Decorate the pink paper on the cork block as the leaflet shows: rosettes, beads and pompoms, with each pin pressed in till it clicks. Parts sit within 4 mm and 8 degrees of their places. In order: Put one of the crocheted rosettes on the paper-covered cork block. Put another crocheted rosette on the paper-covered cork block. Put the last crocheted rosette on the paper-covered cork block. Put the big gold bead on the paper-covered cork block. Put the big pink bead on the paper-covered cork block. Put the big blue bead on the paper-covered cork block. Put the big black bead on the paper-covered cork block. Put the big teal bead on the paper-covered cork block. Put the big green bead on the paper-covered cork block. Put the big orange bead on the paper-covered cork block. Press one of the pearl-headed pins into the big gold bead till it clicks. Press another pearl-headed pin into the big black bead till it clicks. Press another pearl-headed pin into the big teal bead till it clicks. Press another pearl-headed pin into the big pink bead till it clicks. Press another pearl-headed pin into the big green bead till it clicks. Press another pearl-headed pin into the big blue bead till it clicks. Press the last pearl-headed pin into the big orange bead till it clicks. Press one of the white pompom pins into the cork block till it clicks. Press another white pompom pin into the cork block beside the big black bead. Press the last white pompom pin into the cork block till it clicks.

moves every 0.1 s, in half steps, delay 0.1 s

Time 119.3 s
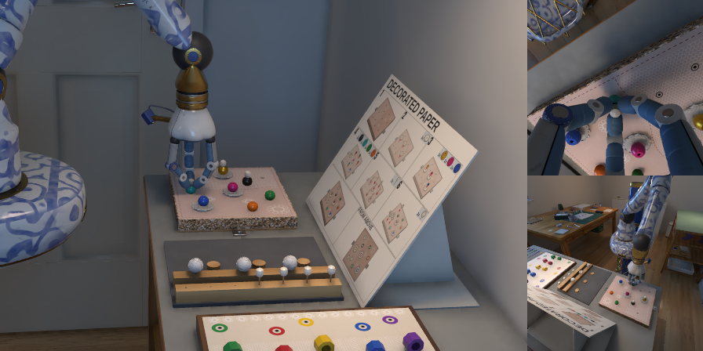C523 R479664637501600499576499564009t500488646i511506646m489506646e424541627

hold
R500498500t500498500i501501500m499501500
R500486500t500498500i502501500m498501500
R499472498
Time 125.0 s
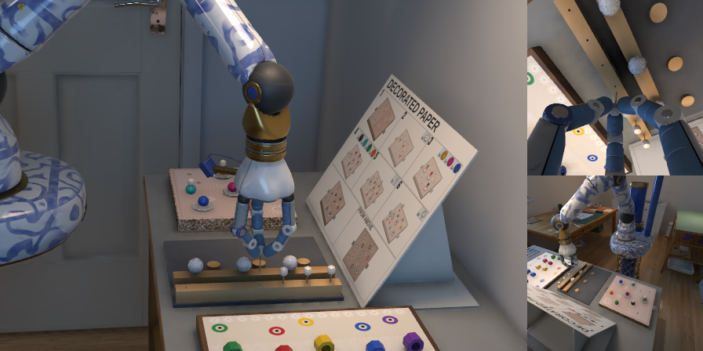C523 R511652548501600500576499565007t500488646i510506646m490506646e456542586

R486482585
R484496602e469488553
R482500607
R483500609
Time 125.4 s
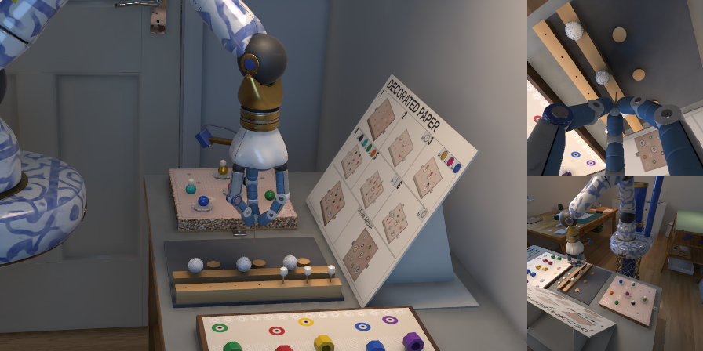C523 R509647564501600500576499565007t500488646i510506646m490506646e448537594

R482500607
R482500607501500502500
R482500607e470502546
R483500609
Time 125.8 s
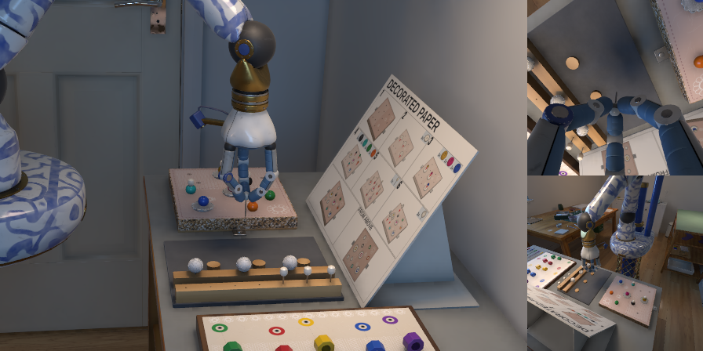C523 R505647587501600500576500565007t500488646i510506646m490506646e441536604

R483500609
R482500607
R484500606
R483500604e475514543
